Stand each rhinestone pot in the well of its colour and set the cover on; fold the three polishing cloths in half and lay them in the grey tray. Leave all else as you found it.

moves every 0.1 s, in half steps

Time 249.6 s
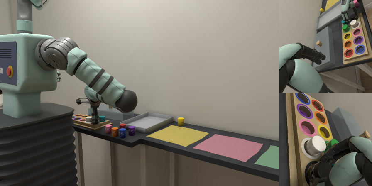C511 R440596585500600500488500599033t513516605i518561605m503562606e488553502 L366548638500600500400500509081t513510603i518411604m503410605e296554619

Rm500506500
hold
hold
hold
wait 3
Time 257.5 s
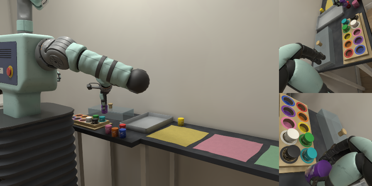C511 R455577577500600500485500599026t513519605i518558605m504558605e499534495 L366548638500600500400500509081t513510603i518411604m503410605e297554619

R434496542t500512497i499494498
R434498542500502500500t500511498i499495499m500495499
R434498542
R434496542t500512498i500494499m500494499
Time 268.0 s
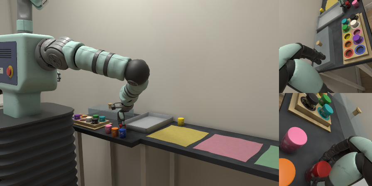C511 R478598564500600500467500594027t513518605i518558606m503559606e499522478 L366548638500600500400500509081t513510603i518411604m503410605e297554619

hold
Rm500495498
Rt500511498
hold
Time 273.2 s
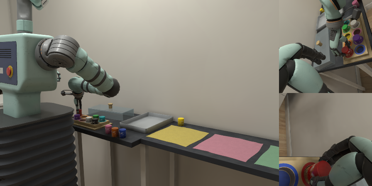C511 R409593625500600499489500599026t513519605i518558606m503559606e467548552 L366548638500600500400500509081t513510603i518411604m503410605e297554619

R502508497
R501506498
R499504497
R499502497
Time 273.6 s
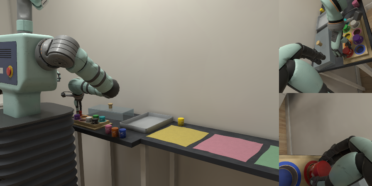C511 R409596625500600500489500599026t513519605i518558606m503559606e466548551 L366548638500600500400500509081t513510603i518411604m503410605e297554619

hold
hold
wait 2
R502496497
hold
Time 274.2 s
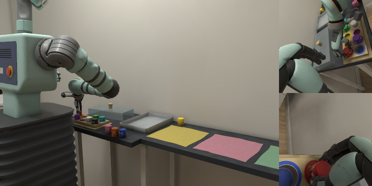C511 R409596625500600500489500599026t513519605i518558606m503559606e466549551 L366548638500600500400500509081t513510603i518411604m503410605e297554619

hold
Rt500508499i499495499m500496499
Rt500503500i500498500m500499500
Rt500499500i500501500m500501500
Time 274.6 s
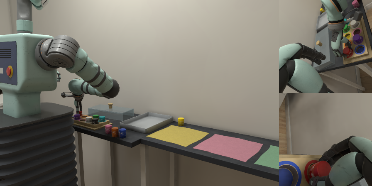C511 R409596625500600500489500599027t513519605i518558606m503559606e466549551 L366548638500600500400500509081t513510603i518411604m503410605e297554619

Rt500499500i500501500m500501500
Rt500498500i500502500m500502500
Rt500498500i500502500m500503500
Rt500495499i500506499m500506499
Rt500493499i500508499m500507499
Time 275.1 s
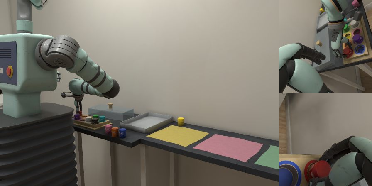C511 R409596625500600500489500599033t513516605i518561606m503562606e466549551 L366548638500600500400500509081t513510603i518411604m503410605e297554619

hold
Rt499497500
hold
hold
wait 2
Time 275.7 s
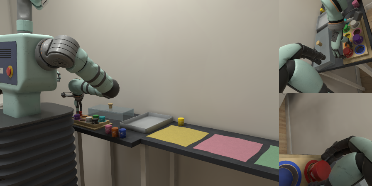C511 R409596625500600500489500599045t513510605i518568605m503568605e466549551 L366548638500600500400500509081t513510603i518411604m503410605e297554619

R500490496
R500480496
R501468498
R502460497
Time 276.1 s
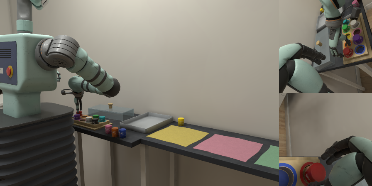C511 R409591625500600500489500599045t513510605i518568605m503569605e467547551 L366548638500600500400500509081t513510603i518411604m503410605e297554619

R503454490503500499500
R512450484e523478500
R527464465
R539480449500502500500
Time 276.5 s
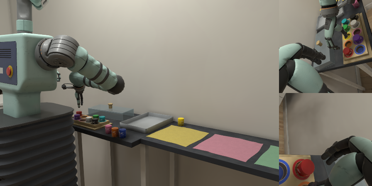C511 R412583621500600501489499599045t513510605i518568605m503569605e473544550 L366548639500600500400500509081t513510603i518411604m503410605e297554619

R543492442500504500500
R546498441
R546498441498502499500
R546498441498504499500
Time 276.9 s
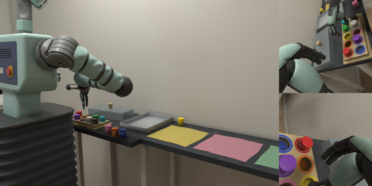C511 R423582607500600501491499600045t513510605i518568605m503569605e482544538 L366548638500600500400500509081t513510603i518411604m503410605e297554619

R547500439
R547500439497502501500
R547500439497504501500
R546498441
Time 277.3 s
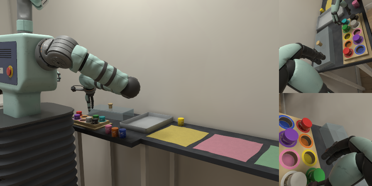C511 R434582595500600501494499600045t513510605i518568605m503569605e491543524 L366548638500600500400500509081t513510603i518411604m503410605e296554619

R546498441500504500500e533478431
R546500441
R546498441498502499500
R544498440498502499500
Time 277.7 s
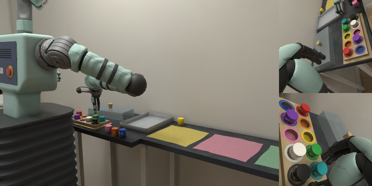C511 R443582584500600501496499600045t513510605i518568605m503569605e497538508 L366548638500600500400500509081t513510603i518411604m503410605e296554619

R544500440500504500500
R545498443500504500500
R545498443
R545500443500502500500
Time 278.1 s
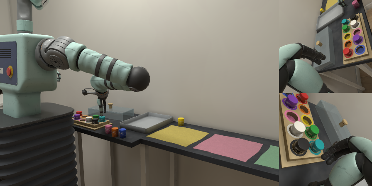C511 R454583569500600501498499600045t513510605i518568605m503569605e500530490 L366548638500600500400500509081t513510603i518411604m503410605e297554619

R541510445500504500500
R537524452
R524540468
R511548485
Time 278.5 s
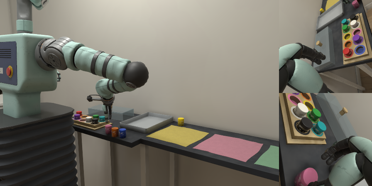C511 R461590561500600501500499600045t513510605i518568605m503569605e498524476 L366548638500600500400500509081t513510603i518411604m503410605e297554619

R502546497
R500538500
R498528499500502500500
R497518498
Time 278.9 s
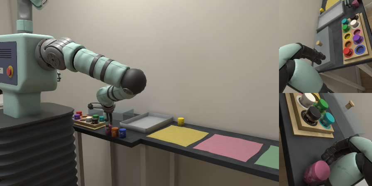C511 R461598561500600501500499600045t513510605i518568605m503569605e496530476 L366548638500600500400500509081t513510603i518411604m503410605e297554619

R499508497
hold
hold
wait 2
R498498499
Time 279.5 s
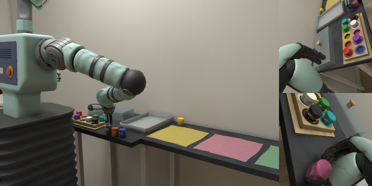C511 R461599561500600501500499600045t513510605i518568605m503569605e496531476 L366548638500600500400500509081t513510603i518411604m503410605e297554619

R497498501
hold
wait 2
Rt500506500i500495501m500495500
hold
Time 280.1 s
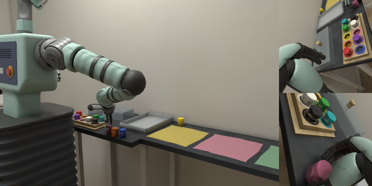C511 R461599561500600501500499600045t513510605i518568605m503568605e496532476 L366548638500600500400500509081t513510603i518411604m503410605e297554619

Ri500495500m500495500
Rt500505500i500494500m500495500
Rt500504500i500494500m500495500
Rt500504500i500495500m500495500
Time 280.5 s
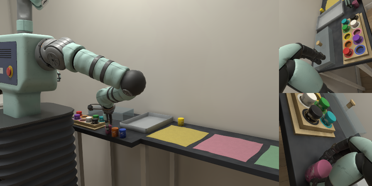C511 R461599561500600501500499600031t513517605i518560606m503561605e496532476 L366548638500600500400500509081t513510603i518411604m503410605e297554619

Rt500499500i500494500m500494500
Rt500501500i499498500m500499500
Rt501507499i499496499m500499499
Rt501514497i499494498m500499499
Rt501516496i500491497m500497498
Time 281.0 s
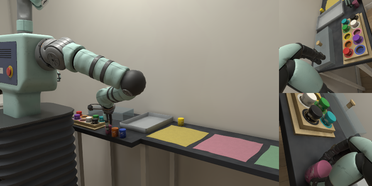C511 R461599561500600501500499600028t513517605i518558606m503559605e496532476 L366548638500600500400500509081t513510603i518411604m503410605e297554619

Rm500496498
Rt501514497i500490498m500494499
Rt501512498i499491498m500495499
Rt501510498i499493498
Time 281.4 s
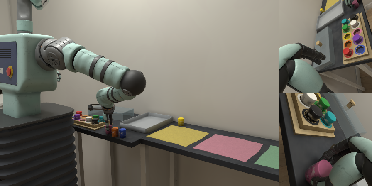C511 R461599561500600501500499600026t513519604i518558606m503559605e496532476 L366548638500600500400500509081t513510603i518411604m503410605e297554619

Rm501496499
hold
R499492497
R499484497
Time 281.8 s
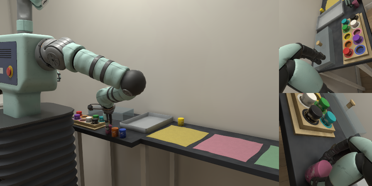C511 R461599561500600501500499600027t513519605i518558605m504558605e496531476 L366548638500600500400500509081t513510603i518411604m503410605e297554619

R498474499
R498462499e512470507
R498452499498500499500e514464508
R500442500
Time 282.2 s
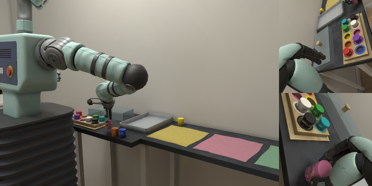C511 R461592561500600501500499600027t513519605i518558605m504558605e498526477 L366548638500600500400500509081t513510603i518411604m503410605e297554619

R497444501
R493460505
R485470510500498500500e485546494
R482470515500496500500e445630475
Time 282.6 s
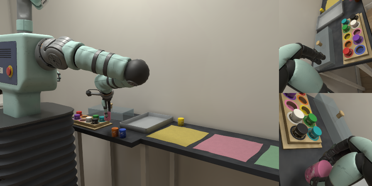C511 R459582562500600500500500600027t513519605i518558605m504558605e498525477 L366548638500600500400500509081t513510603i518411604m503410605e297554619

R484470516503496499500e394692479
R487478511500500500500t500513497i500492498e358700505
R473488522t500514496i500491498m500495498e402628545
R452494542498498499500t500515496e464558574
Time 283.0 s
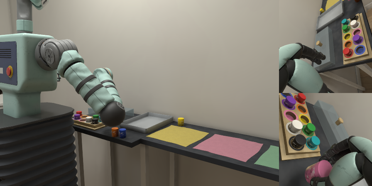C511 R455577566499600500498500600026t512519604i518558605m504559605e476561478 L366548638500600501400500509081t513510603i518411604m503410605e297554619

R446498552499496497500e486534582
R446498552501496498500t501513497e487528581
R445496551500494500500t502514497i499491498e484524579
R444496548500494500500
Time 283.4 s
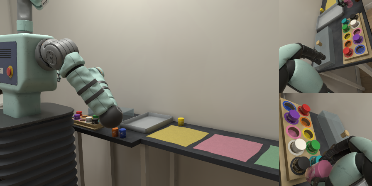C511 R443577578500600499495501600026t512519604i518558605m503559605e473567497 L366548639500600500400500509081t513510603i518411604m503410605e297554619

R444496548502496501500
R444496548502496501500
R446496549502496501500
R446498549502494501500
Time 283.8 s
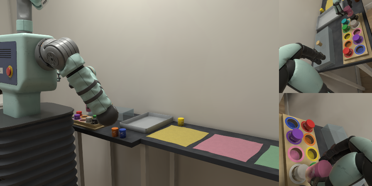C511 R432577588500600499492501600026t512519604i518558605m503559605e467570513 L366548638500600500400500509081t513510603i518411604m503410605e297554619

R447500548
R455512541500496500500
R469532526
R484544511502498501500
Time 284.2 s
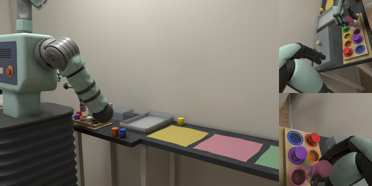C511 R421581599501600499489502599026t512519604i518558605m503559605e461570522 L366548639500600500400500509081t513510603i518411604m503410605e297554619

R495544501
R501536498
R502526497t501512497i499492498
R502514497t501510498i500493499m500496499
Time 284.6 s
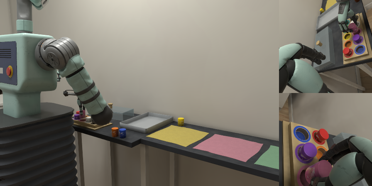C511 R420590600500600499488501599026t512519604i518558605m503558605e461572519 L366548638500600500400500509081t513510603i518411604m503410605e297554619

R499504497
hold
Ri499493498
hold
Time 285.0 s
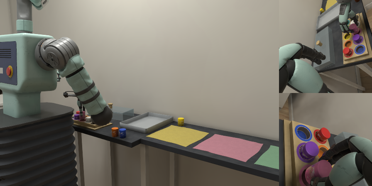C511 R420591600500600499488501599027t512519604i519558606m503559605e461572518 L366548638500600500400500509081t513510603i518411604m503410605e297554619

hold
hold
R502498497
hold
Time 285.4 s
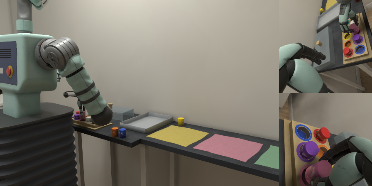C511 R420591600500600499488501599027t512519604i518558606m503558605e461572518 L366548638500600500400500509081t513510603i518411604m503410605e297554619

hold
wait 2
R501500498
R501504498502500501500
R500506496
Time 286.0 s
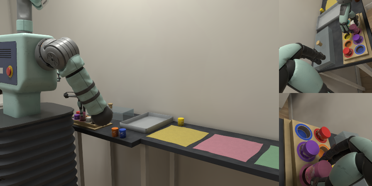C511 R420592600500600500488500599027t512519604i518558606m503558605e461572518 L366548638500600500400500509081t513510603i518411604m503410605e297554619

R500508496
R501508498
R501506498
R501506498
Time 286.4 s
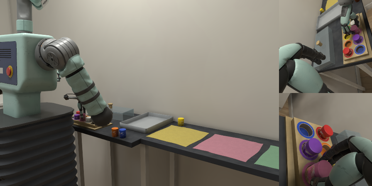C511 R420594600500600500488500599027t512519604i518558606m503558605e461572517 L366548638500600500400500509081t513510603i518411604m503410605e297554619

R501508498
R499508497
R499506497
R499504497
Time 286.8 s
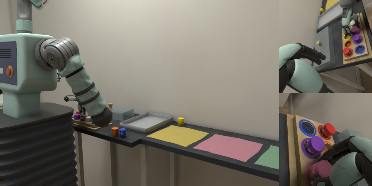C511 R420596600500600500488500599027t512519604i518558606m503558605e461572516 L366548638500600500400500509081t513510603i518411604m503410605e297554619

R499502497
hold
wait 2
Rt501505499i500497499m500498499
Rt500499500i500499500m500499500
